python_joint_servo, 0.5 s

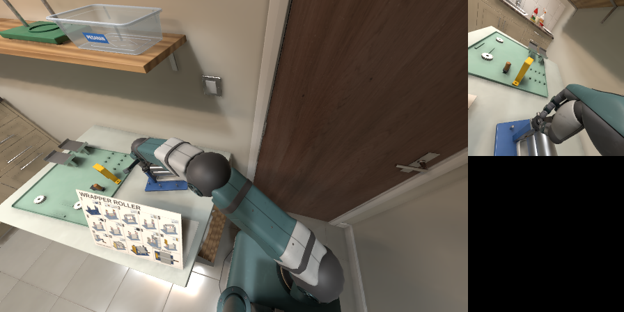R joints -68 56 62 24 8, 322 703 164, -7 5 -100, 48 88 0, 0, tips 10 40 121, 19 59 124, 7 45 63. Torso joints 660. Base. Camera 12 188 804, 59 13 -80, 21 -98 0
arm.servo_j([-1.188, 0.976, 1.084, 0.426, 0.145])
arm.gripper.move(0.000)
arm.move_thumb(0.010, 0.040, 0.121)
arm.move_index(0.019, 0.059, 0.124)
arm.move_middle(0.007, 0.045, 0.063)
torso.move(0.660)
base.move(0.000, 0.000, 0.000)

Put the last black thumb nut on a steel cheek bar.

arm.servo_j([-1.189, 0.973, 1.087, 0.426, 0.146])
arm.move_thumb(0.016, 0.047, 0.118)
arm.move_index(0.018, 0.047, 0.119)
